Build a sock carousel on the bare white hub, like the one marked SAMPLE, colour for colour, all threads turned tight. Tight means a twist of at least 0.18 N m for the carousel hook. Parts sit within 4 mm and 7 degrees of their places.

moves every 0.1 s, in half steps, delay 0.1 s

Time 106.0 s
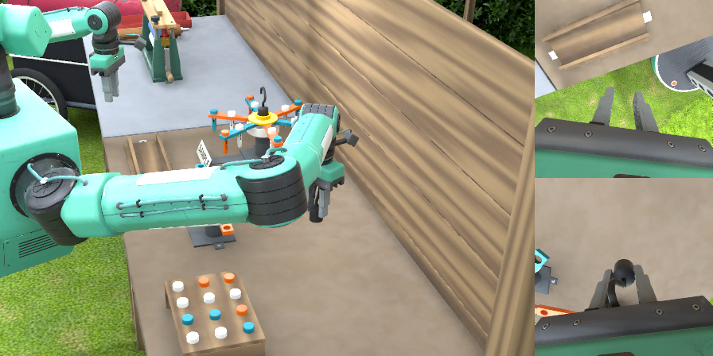C529 R528720599501600500575499434029e507652508 L399700710501600500477500403028e313670732

R393498572502454502500e510486566
R393498572502454500500e508486572
R391500572500454500500e508490580
R393500572500454500500e505488587
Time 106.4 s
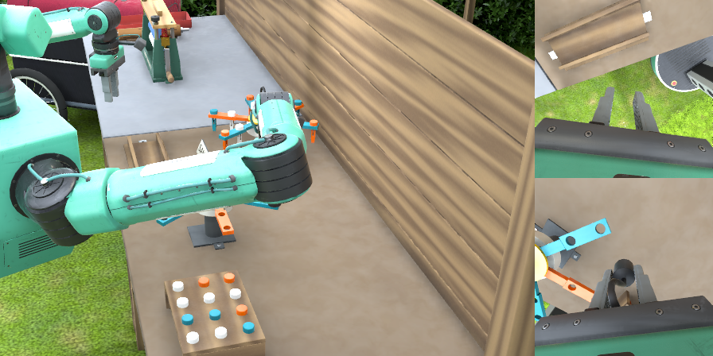C529 R505720615501600500593499464029e508649521 L399700710501600500477500403028e313670732

R396498571500454500500e500488592
R396498569500454500500e495490593
R401498566500456502500e493494593 Le502494500
R411498558502462502500e489496586
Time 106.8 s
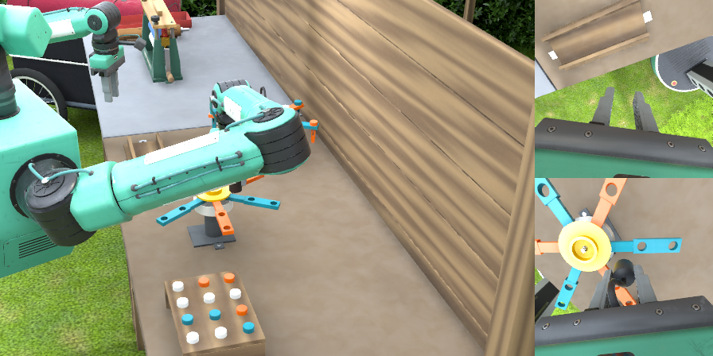C529 R483720631501600500600499498029e508646541 L399700710501600499477500403028e313670732

R440500540502474500500
R467500519502486500500
R487498505502494500500
hold
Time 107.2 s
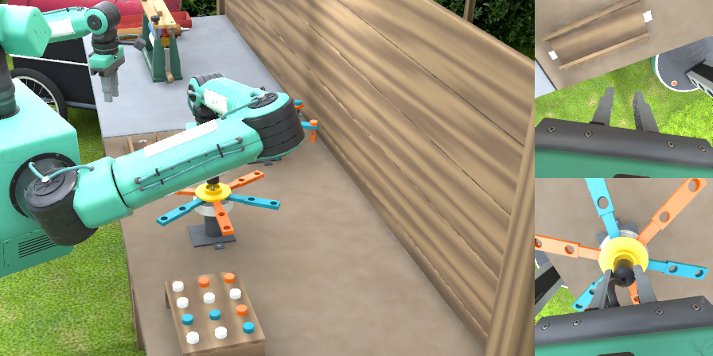C529 R471720639500600500599500515029e506645554 L399700710501600499477500403028e313669731

R501498496500500500500
hold
hold
R501504496
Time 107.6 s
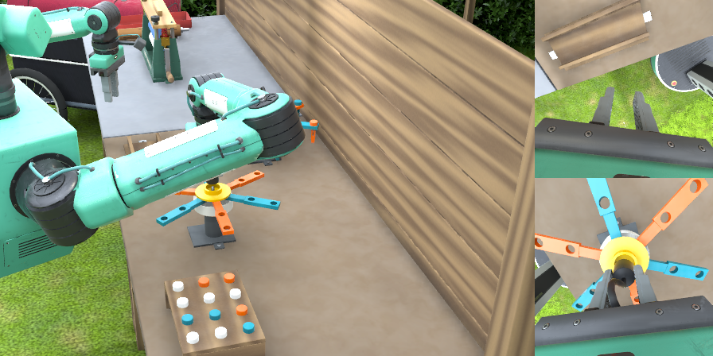C529 R471720639500600500599500515029e506645554 L399700710501600499477500403028e312669731

R501510496
R501518496
R501520496
R501518496
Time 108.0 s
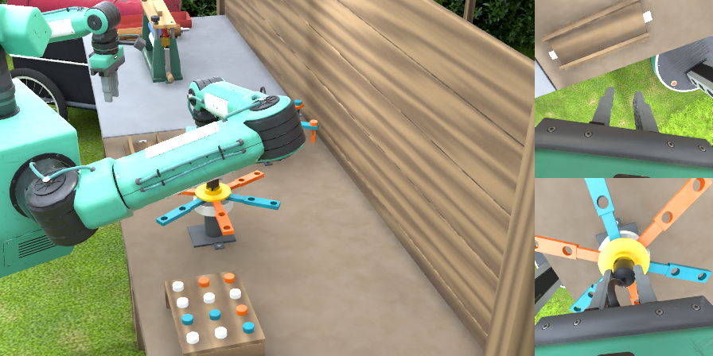C529 R471723639500600500599500515029e507646555 L399700710501600499477500403028e312669731

R501514496
hold
R498500498
hold
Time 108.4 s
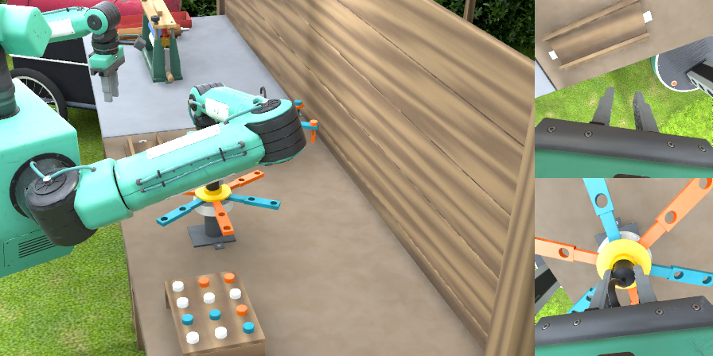C529 R471725639500600500599500515029e507648555 L399700710501600499477500403028e312669731

hold
hold
R501500496
R501500494
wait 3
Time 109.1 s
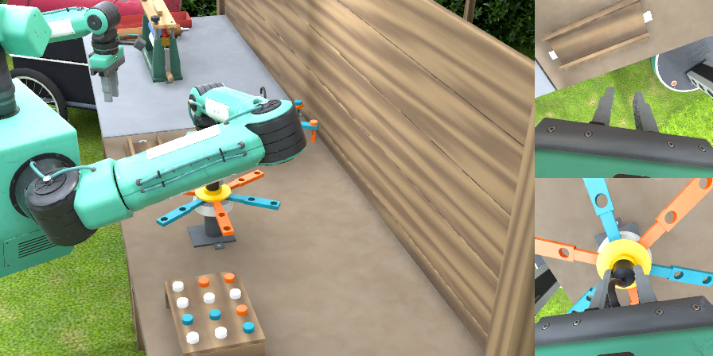C529 R471725638500600501599500515029e507648554 L399700710501600499477500403028e312669731

R503502497498516500500
R503502497498536500500
R501502496498568500500e494484507
R501502496498596500500
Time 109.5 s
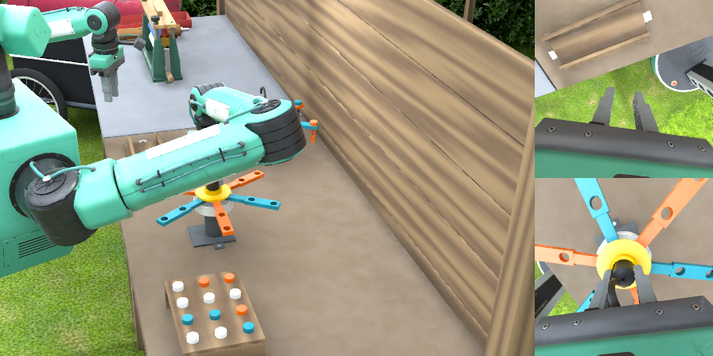C529 R471725639499600500600501503029e507648555 L399700710501600499477500403028e312669731

R501502496500610500500e490478506
R501502494500612500500
R499502496500614502500e490478508
R499502496498614502500
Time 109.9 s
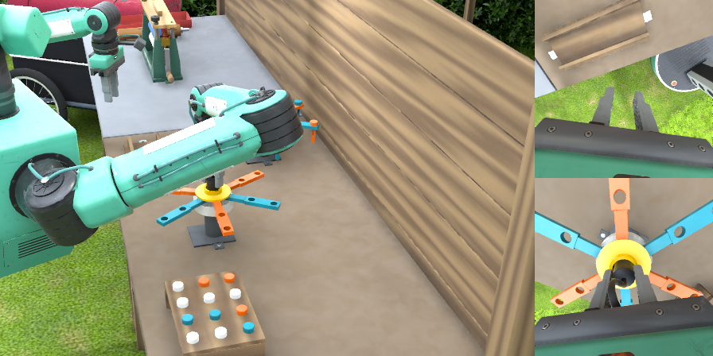C529 R472725638499600500574501433029e505643555 L399700710501600499477500403028e313670731

R499502496498614502500
R499502496500614502500e486472507
R499502496500614502500
R499502496500614502500
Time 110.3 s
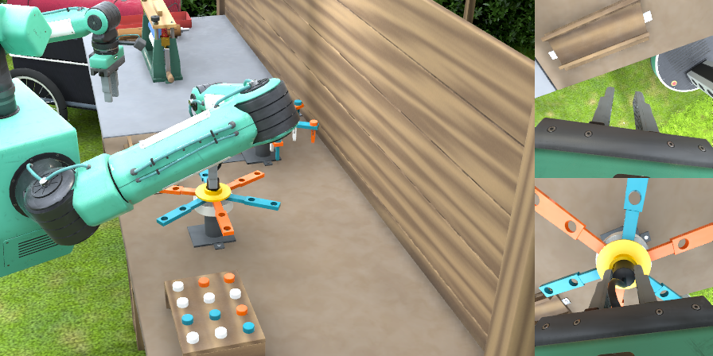C529 R472725638499600500498500400029e503637556 L399700710501600499477500403028e312669731

R498502498500614502500e486474507
R498502498500614502500
R498502498502614502500e479466512
R498502498502614502500
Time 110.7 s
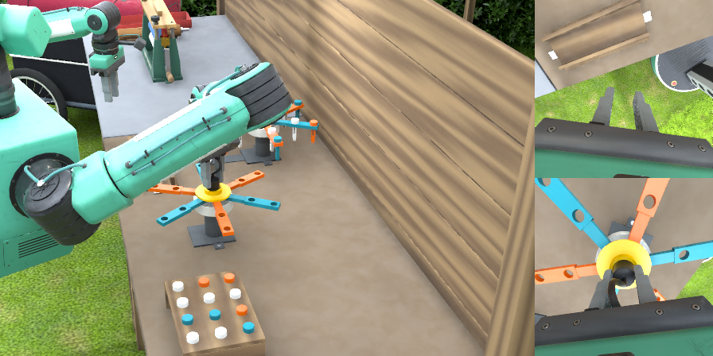C529 R472725638499600500424499435029e499631557 L399700710501600499477500403028e313669731

R498502498502614502500
R498502498500614502500e471464518
R498502498500614502500
R498502498500614500500e481480512
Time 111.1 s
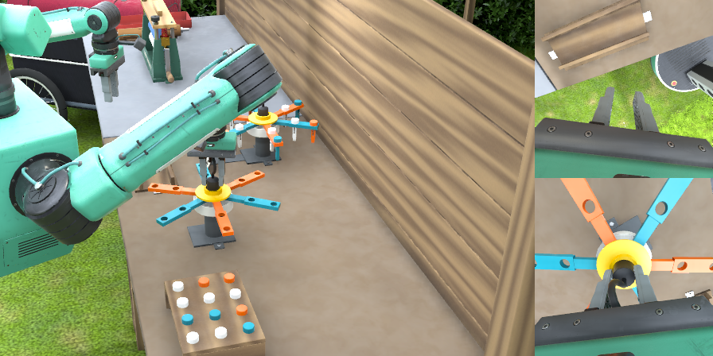C529 R472725638499600501401499515029e494623560 L399700710501600500477500403028e312669731

R498502498500612500500e496498507
R500502498502612502500e499500506
R500502498502614502500e501502504
R498502498502614500500e499504504
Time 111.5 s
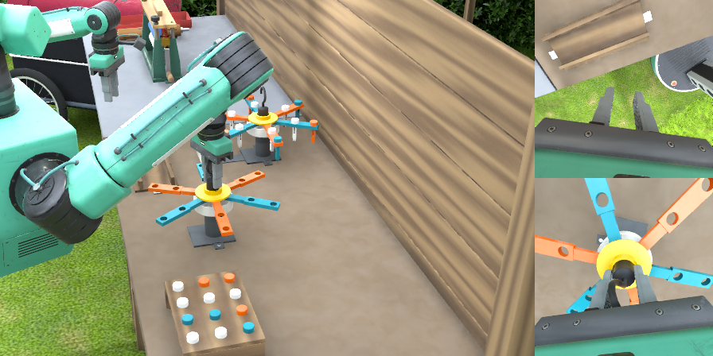C529 R472725638500600501445499584029e491620561 L399700710501600499477500403028e313669731

R498504498500614500500e501504504
R500504498500614502500e501504506
R500504498502612502500e496498507
R501504496502606500500
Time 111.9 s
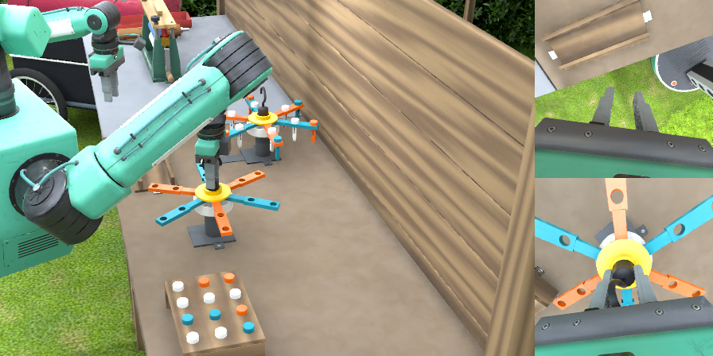C529 R472725638500600500527500596029e491620562 L399700710501600499477500403028e313669731

R501504496500580500500
R500504498500550500500
R500504498500524500500
R501504496500508498531
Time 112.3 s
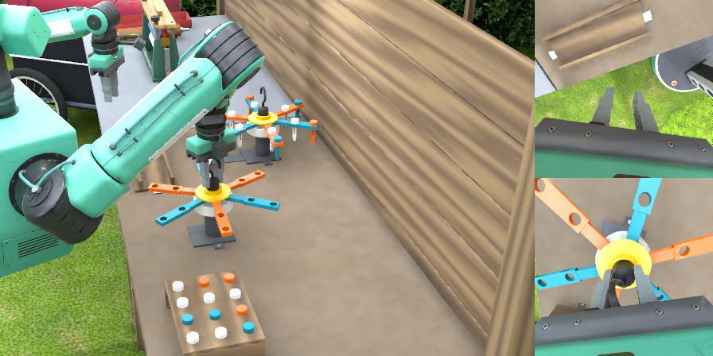C529 R472725638500600500577500564029e487616563 L399700710501600499477500403028e313669731

hold
hold
R498498498
R498496498500496500500
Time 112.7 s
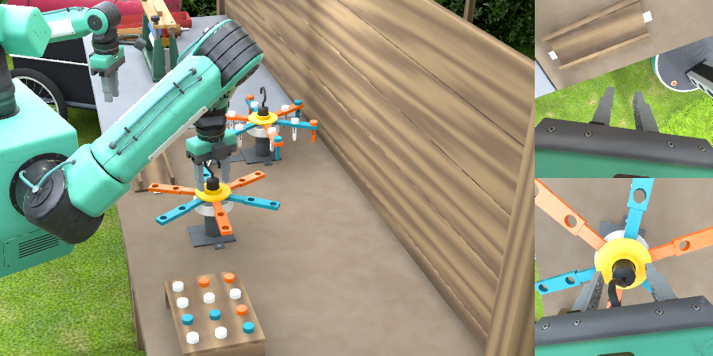C529 R472726638501600500579500561060e486615564 L399700710501600499477500403028e313669732

R498498498500484500500
R498498498500464500500
R500498498502432500500
R500498498502404498500
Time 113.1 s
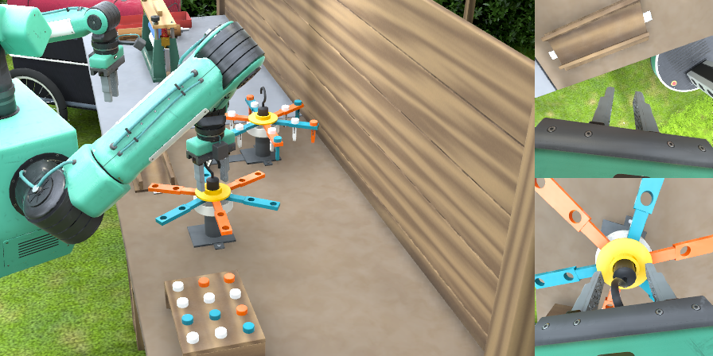C529 R472726638500600500570500571060e488617563 L399700710501600499477500403028e313669731

R500500498500390498500
R498500498500386498500
R498500498500384498500
R500498498500384498500e525538491
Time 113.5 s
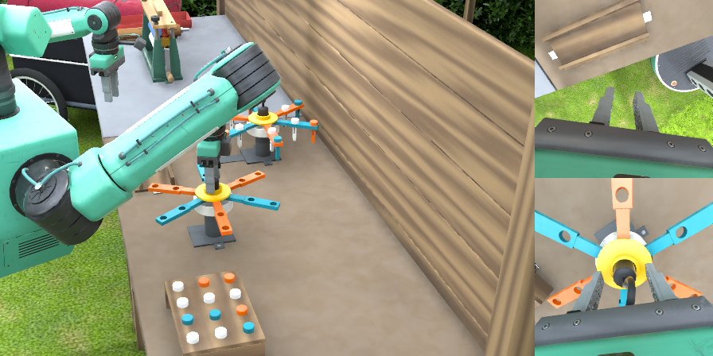C529 R472726638500600501500499600060e495625559 L399700710501600499477500403028e313669731

R500498498500386498500
R499500496500386498500
R499500496500386498500e520534494
R500498498500384498500
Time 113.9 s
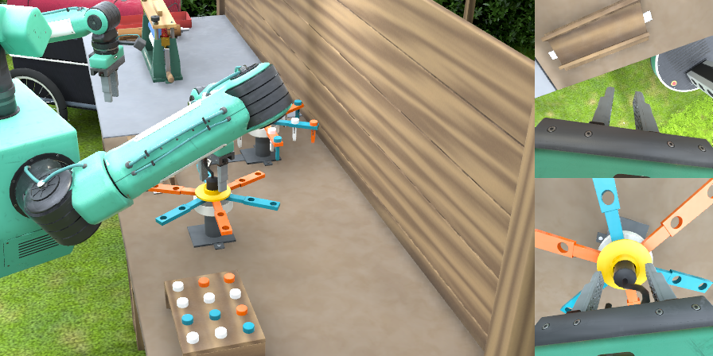C529 R472726638500600501424499565060e500633557 L399700710501600499477500403028e312669731

R498498498500386498500
R498500498500386498500e513530499
R501500496500386498500
R500500498500384498500
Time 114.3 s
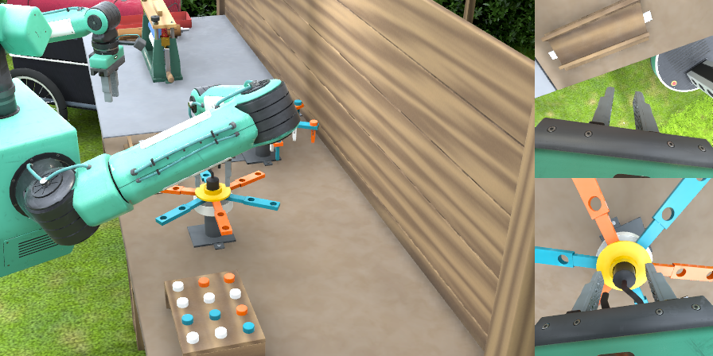C529 R471726638499600501401499484060e504639556 L399700710501600499477500403028e312669731

R499500496500384500500e511528498
R499498496500386500500
R500498498500386498500
R500500498500392498500e508524502
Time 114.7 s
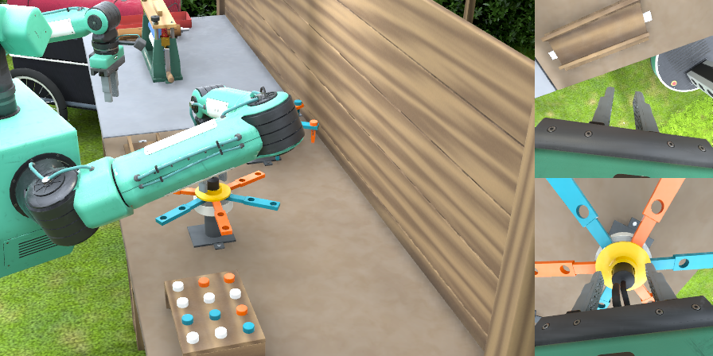C529 R472726638498600501448500415060e506645555 L399700710501600499477500403028e312669731

R498500498500418498500
R499498496500450498500
R499498496500476500500
R500498498500492500500
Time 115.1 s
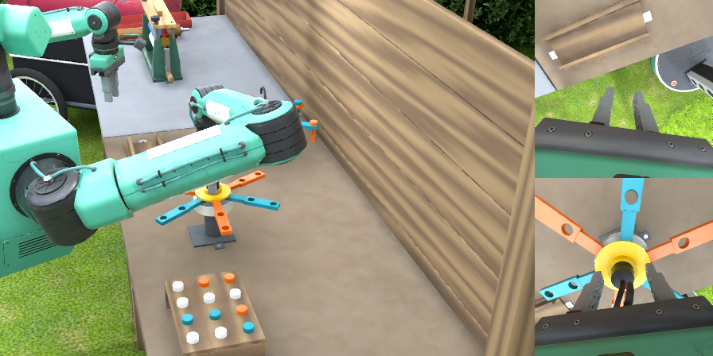C529 R472726638499600500506500400060e507649555 L399700710501600499477500403028e312669731

hold
hold
R499498496500500500460
R499498496500500500460
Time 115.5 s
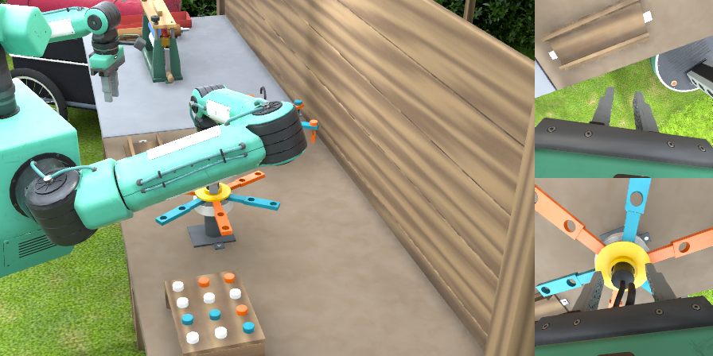C529 R472726638499600500510500401060e507649555 L399700710501600499477500403028e312669731

R498498498500500500460
R498500498500500500467
R498500498500504500500
R498500498500516500500
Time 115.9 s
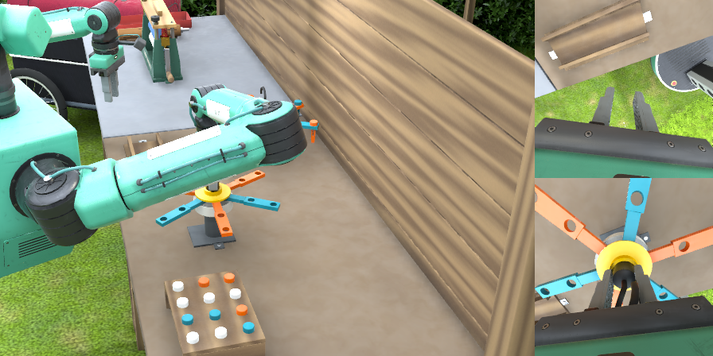C529 R472726638499600500510500401029e507649555 L399700710501600499477500403028e312669731

R500500498500536500500
R500500498502568500500e496486501
R498500498502596500500
R498500498500610500500e490476506
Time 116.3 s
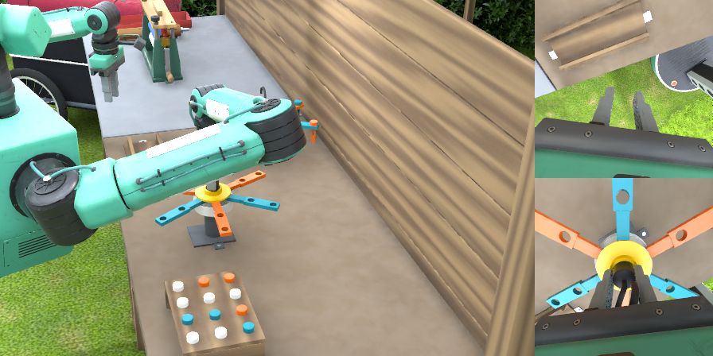C529 R472726638499600499482499402029e507647555 L399700710501600499477500403028e312669731

R500500498500614500500
R500500498500616500500
R500500498500616500500e491478504
R500500498500616500500
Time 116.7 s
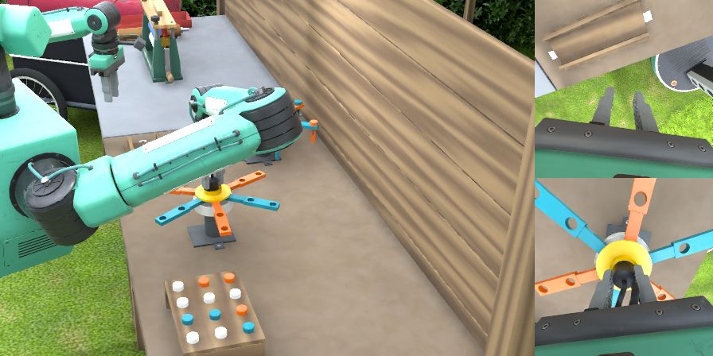C529 R471726638498600499414498449029e505643556 L399700710501600499477500403028e312669731

R500500498500616498500e486470507
R500498498500614498500
R500498498500616500500e483470511
R501498496500616500500
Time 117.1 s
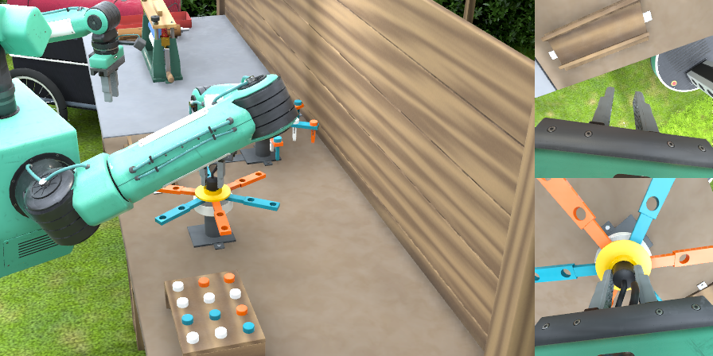C529 R471726638498600500405498532029e502637557 L399700710501600499477500403028e312669731

R501498496498614500500
R498500498498614500500e476464517
R498500498498616500500
R499500496498616500500
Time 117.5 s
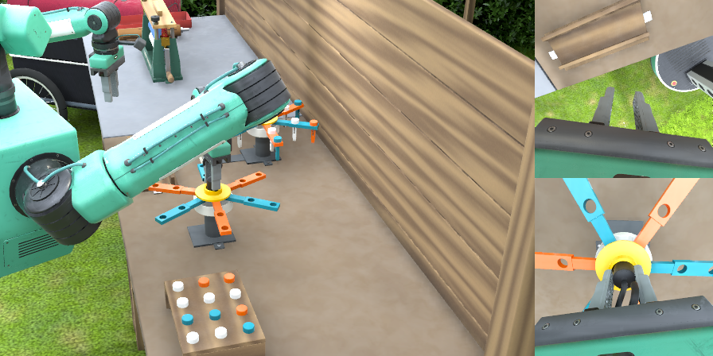C529 R471726639498600501463499593029e498629559 L399700710501600499477500403028e312669731

R499500496498616502500
R499500496498614502500e466462521
R499500496498608502500
R499500496498582502500
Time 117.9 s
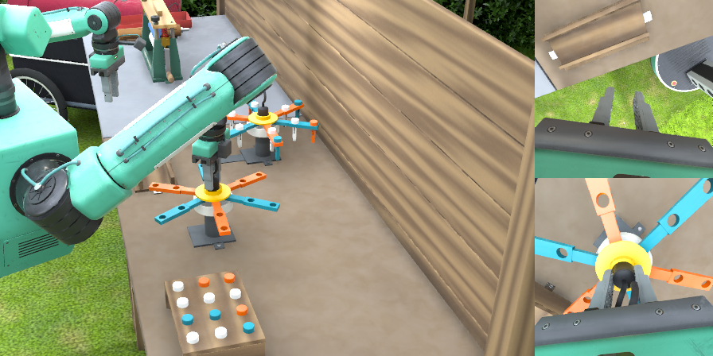C529 R471726639499600501546500589029e491620562 L399700710501600499477500403028e313669731

R499500496498552502500
R499500496498524502500
R499500496500508502531
hold
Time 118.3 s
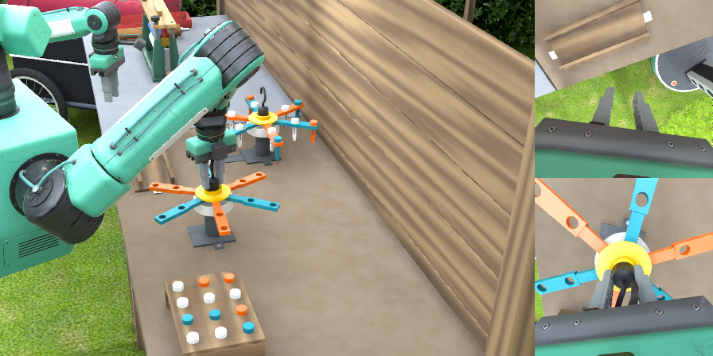C529 R472726639500600500579500561029e487616564 L399700710501600499477500403028e313669731

R499500496
hold
R498498498500496500500
R498498498500482500500
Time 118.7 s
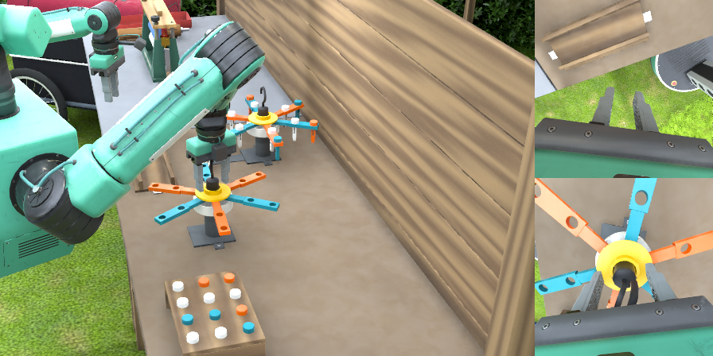C529 R471726638499600500580501560060e487616564 L399700710501600499477500403028e313669731

R500498498500464500500
R500498498500432498500
R501498496500404498500
R499498496500390500500
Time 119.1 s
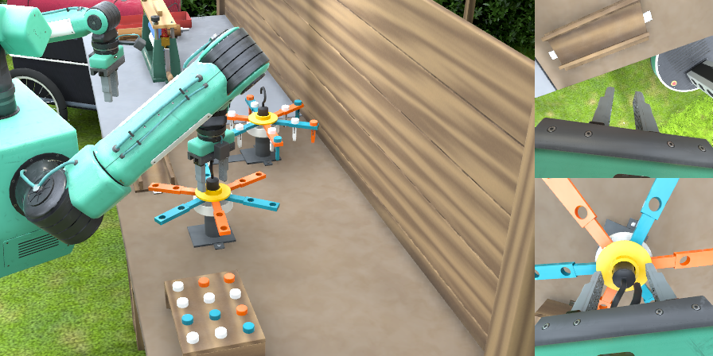C529 R471726639499600500559501581060e490619563 L399700710501600499477500403028e313669731

R498498498502386500500
R500498498502384498500e527538490
R500500498502384498500
R498498498500384498500
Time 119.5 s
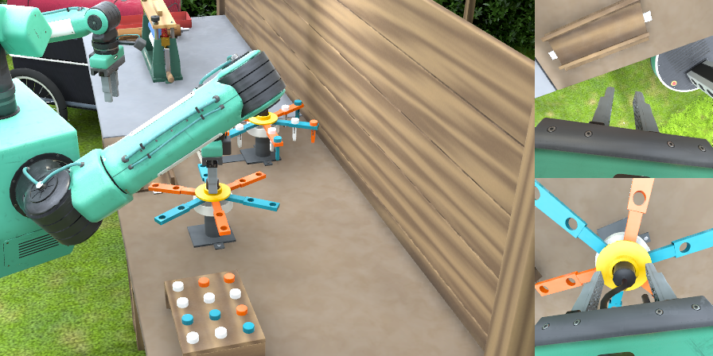C529 R472726638499600500479500598060e497628559 L399700710501600499477500403028e312669731

R498498498500386498500e520534494
R500500498500386500500
R499500496500384500500
R501498496502384498500e516530493
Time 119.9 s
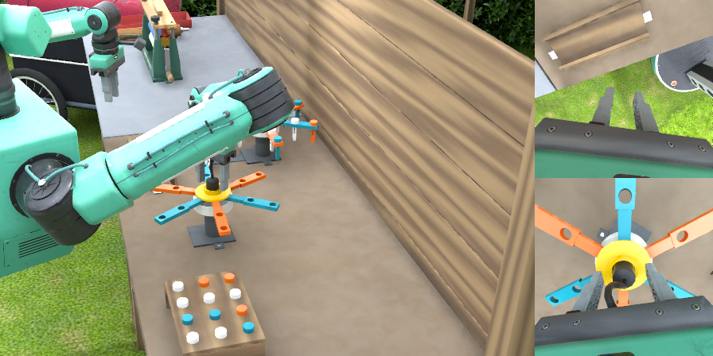C529 R471726639499600500412499547060e501635557 L399700710501600499477500403028e312669731

R500498498502386498500
R498498498500386500500
R498500498500384500500e511528498
R500498498502384500500
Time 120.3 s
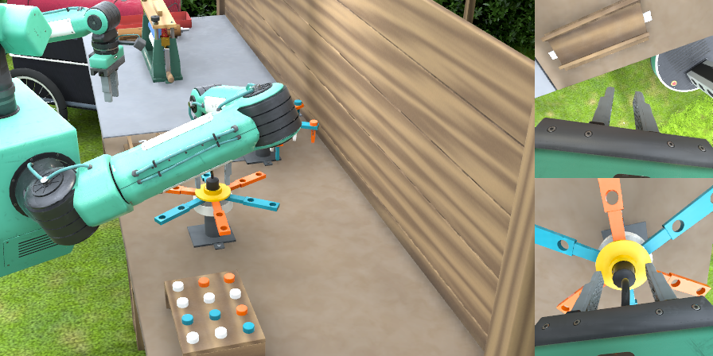C529 R471726638499600500407499464060e505642556 L399700710501600499477500403028e312669731

R499498496502384498500
R499498496500384498500e508524500
R498500498500386498500
R500500500500386500500e506520501
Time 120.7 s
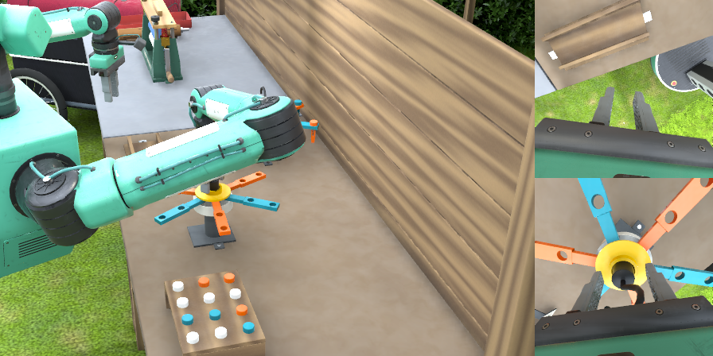C529 R471726638499600500468500405060e507647555 L399700710501600499477500403028e312669731

R501498496500384500500
R501498496500384498500
R499500496502386498500e506522499
R498498498502384498500
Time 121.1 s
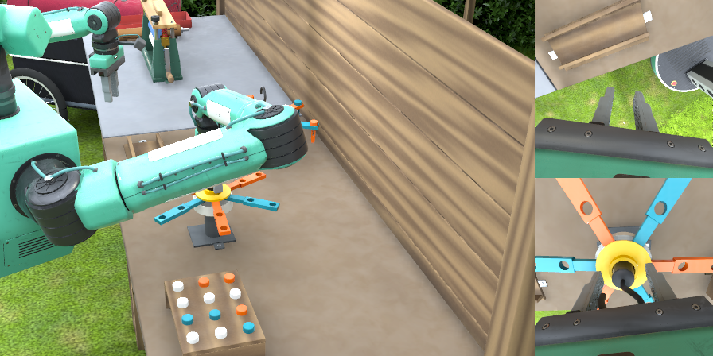C529 R471726638499600500551500414060e508652555 L399700710501600499477500403028e312669731

R498498498500384498500e503516503
R498498498500386498500
R500498498500392500500
R500500498500418500500e502510502
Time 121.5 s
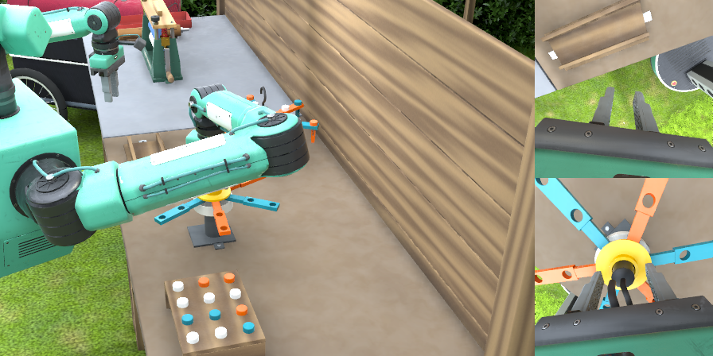C529 R471726638499600500598501483060e509655554 L399700710501600499477500403028e312669731

R501500496500450498500
R498498498500476498500
R498498498500492500500
hold
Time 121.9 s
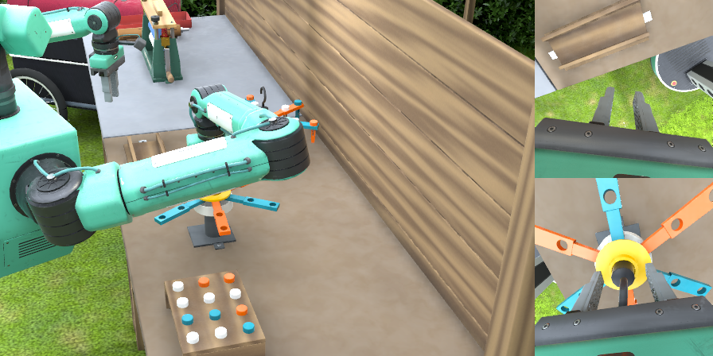C529 R471726638499600500597501526060e509657554 L399700710501600499477500403028e312669731

hold
R501498496500500500460
R499498496500500500460
R498498498500500500460
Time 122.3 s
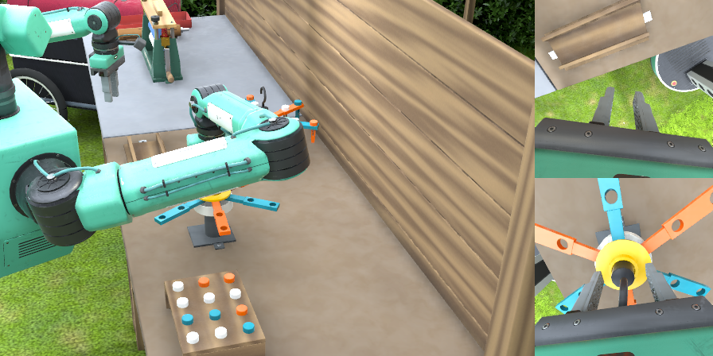C529 R471726638499600500596501527050e509657554 L399700710501600499477500403028e312669731

R498498498500500500461
hold
hold
R500498498502504500500
R500498498502516500500
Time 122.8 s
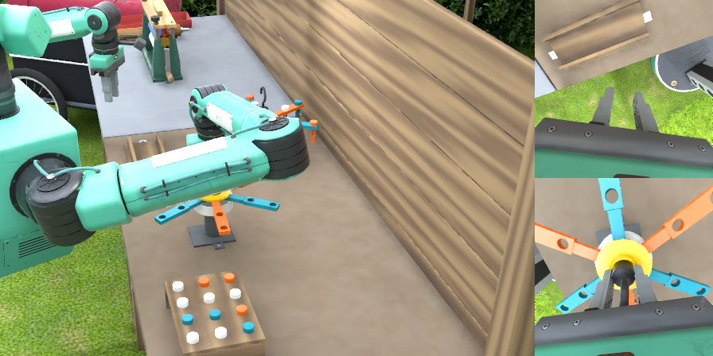C529 R471726638499600500597501526029e509657554 L399700710501600499477500403028e312669731

R500498498500536500500
R500498498500568500500
R500498498500596500500e495484505
R500498498500610500500
